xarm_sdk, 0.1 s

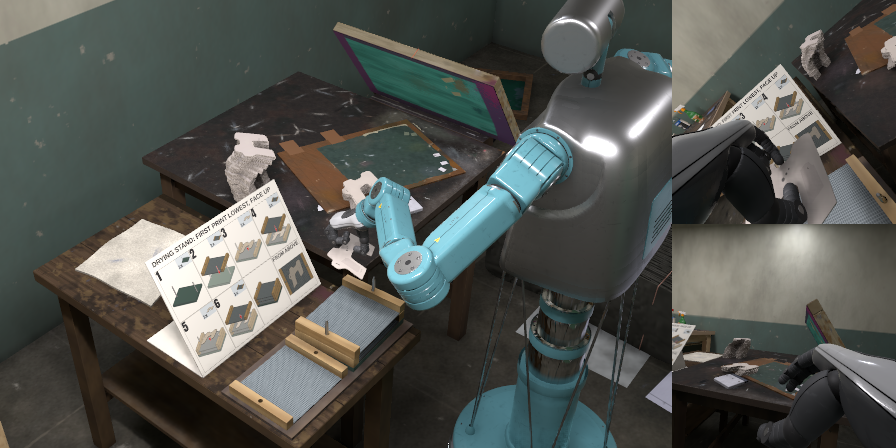R 245 -343 197, 43 61 -67, 89 -18 41, 55, tips 15 11 124, 21 82 126, 4 82 126. L 428 305 231, 0 0 -100, -99 -15 0, 18, tips 17 -24 107, 17 -68 108, 6 -45 64. Base. Camera -484 1594 1500, 47 -64 -60, -80 -59 1
right.set_servo_cartesian([245.3, -343.4, 197.0, 148.1, -38.2, 99.8])
right.set_gripper_position(491)
right.move_thumb(14.7, 11.4, 124.3)
right.move_index(20.9, 81.8, 125.5)
right.move_middle(4.0, 81.9, 125.6)
left.set_servo_cartesian([428.2, 305.0, 231.4, -179.9, -0.1, -81.1])
left.set_gripper_position(156)
left.move_thumb(17.2, -23.9, 106.7)
left.move_index(17.0, -68.2, 107.9)
left.move_middle(6.2, -44.8, 64.3)
base.move(0.0, 0.0, 0.0)

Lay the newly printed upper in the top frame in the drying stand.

right.set_servo_cartesian([245.2, -342.9, 197.2, 148.1, -38.2, 99.8])
right.set_gripper_position(494)
right.move_thumb(14.8, 11.1, 124.3)
right.move_index(20.8, 82.6, 125.5)
right.move_middle(4.1, 81.9, 125.6)
left.set_servo_cartesian([428.4, 306.4, 219.4, -179.9, -0.1, -81.1])
left.set_gripper_position(20)
left.move_thumb(16.8, -25.7, 105.5)
left.move_index(17.3, -64.6, 106.6)
left.move_middle(6.2, -44.8, 64.2)
